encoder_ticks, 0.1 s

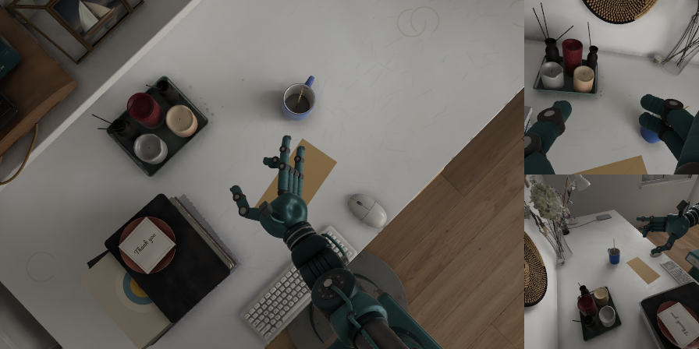R joints 5 8 141 6 -34 80, 561 -77 301, 89 -16 -42, -6 -97 25, 72, tips 0 -53 144, 35 99 133, 12 37 139, -12 37 139, -35 99 133. Camera 500 -31 1341, 5 -5 -100, -70 -71 0
2104,2140,3650,2115,1666,2953,72,0,-53,144,35,99,133,12,37,139,-12,37,139,-35,99,133

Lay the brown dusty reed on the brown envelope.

2127,2201,3629,2062,1590,2914,54,0,-43,139,35,103,129,12,27,131,-12,27,131,-35,103,129
